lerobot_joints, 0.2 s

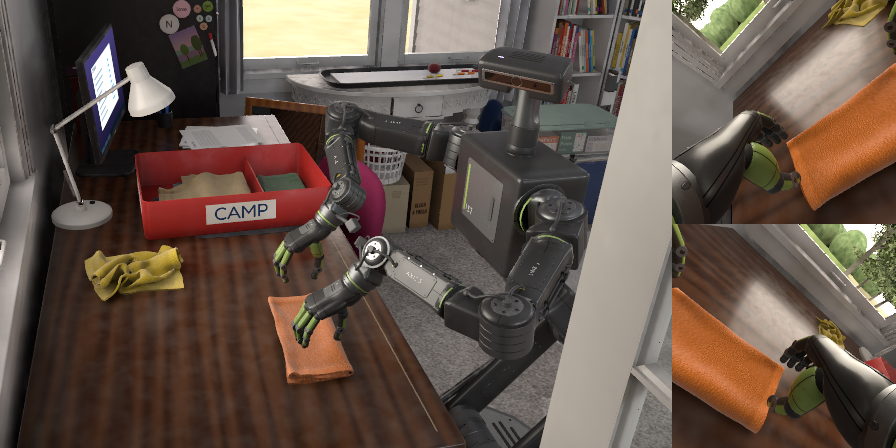R joints 97 36 -109 117 47 -71 92, 491 -99 97, 5 0 -100, 100 1 5, 55, tips 15 12 124, 21 81 125, 4 82 125, -13 82 122, -28 85 109. L joints 77 46 -85 116 43 -73 69, 506 137 96, 5 -1 -100, -99 11 -5, 55, tips 15 -12 125, 21 -81 126, 4 -82 126, -13 -82 122, -27 -84 109. Torso joints 351. Base. Camera 849 1267 956, -27 -85 -45, -96 28 5
{"right_j1.pos": 97.4, "right_j2.pos": 36.0, "right_j3.pos": -108.8, "right_j4.pos": 117.0, "right_j5.pos": 47.0, "right_j6.pos": -71.4, "right_j7.pos": 92.4, "right_grip.pos": 57, "right_thumb_x.pos": 15.0, "right_thumb_y.pos": 11.8, "right_thumb_z.pos": 124.1, "right_index_x.pos": 21.2, "right_index_y.pos": 81.4, "right_index_z.pos": 125.2, "right_middle_x.pos": 3.9, "right_middle_y.pos": 81.5, "right_middle_z.pos": 125.4, "right_ring_x.pos": -12.7, "right_ring_y.pos": 82.2, "right_ring_z.pos": 121.6, "right_little_x.pos": -27.5, "right_little_y.pos": 84.8, "right_little_z.pos": 109.2, "left_j1.pos": 77.2, "left_j2.pos": 45.6, "left_j3.pos": -84.7, "left_j4.pos": 115.7, "left_j5.pos": 43.3, "left_j6.pos": -73.4, "left_j7.pos": 69.0, "left_grip.pos": 57, "left_thumb_x.pos": 14.6, "left_thumb_y.pos": -11.6, "left_thumb_z.pos": 124.6, "left_index_x.pos": 20.7, "left_index_y.pos": -81.2, "left_index_z.pos": 125.8, "left_middle_x.pos": 3.9, "left_middle_y.pos": -81.6, "left_middle_z.pos": 125.7, "left_ring_x.pos": -12.7, "left_ring_y.pos": -82.5, "left_ring_z.pos": 121.7, "left_little_x.pos": -27.3, "left_little_y.pos": -84.1, "left_little_z.pos": 109.3, "t1.pos": 350.8, "forward.pos": 0.0, "left.pos": 0.0, "turn_left.pos": 0.0}

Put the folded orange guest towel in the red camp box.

{"right_j1.pos": 98.4, "right_j2.pos": 37.1, "right_j3.pos": -108.6, "right_j4.pos": 126.0, "right_j5.pos": 42.7, "right_j6.pos": -77.2, "right_j7.pos": 98.3, "right_grip.pos": 57, "right_thumb_x.pos": 15.2, "right_thumb_y.pos": 11.3, "right_thumb_z.pos": 124.1, "right_index_x.pos": 21.2, "right_index_y.pos": 81.4, "right_index_z.pos": 125.2, "right_middle_x.pos": 4.0, "right_middle_y.pos": 81.5, "right_middle_z.pos": 125.4, "right_ring_x.pos": -12.7, "right_ring_y.pos": 82.3, "right_ring_z.pos": 121.6, "right_little_x.pos": -27.1, "right_little_y.pos": 83.9, "right_little_z.pos": 109.2, "left_j1.pos": 76.5, "left_j2.pos": 49.1, "left_j3.pos": -84.0, "left_j4.pos": 125.4, "left_j5.pos": 38.9, "left_j6.pos": -76.5, "left_j7.pos": 73.4, "left_grip.pos": 57, "left_thumb_x.pos": 14.7, "left_thumb_y.pos": -11.3, "left_thumb_z.pos": 124.6, "left_index_x.pos": 20.6, "left_index_y.pos": -81.4, "left_index_z.pos": 125.8, "left_middle_x.pos": 3.9, "left_middle_y.pos": -81.7, "left_middle_z.pos": 125.7, "left_ring_x.pos": -12.7, "left_ring_y.pos": -82.6, "left_ring_z.pos": 121.7, "left_little_x.pos": -27.2, "left_little_y.pos": -83.7, "left_little_z.pos": 109.4, "t1.pos": 351.3, "forward.pos": -0.1, "left.pos": 0.0, "turn_left.pos": 0.0}
